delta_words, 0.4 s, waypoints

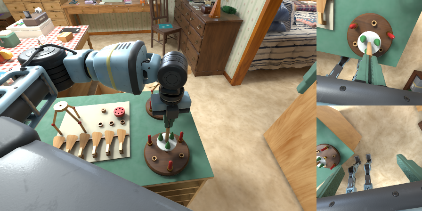R 383 208 239, 0 100 0, 93 0 -38, 110. L 35 402 308, -1 100 0, 99 1 12, 5. Base. Camera 615, 0 71 70, 100 0 0

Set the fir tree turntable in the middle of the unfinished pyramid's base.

R right 0 L right 2 down 22 near 1 tipaway 0 close 5 B500500500
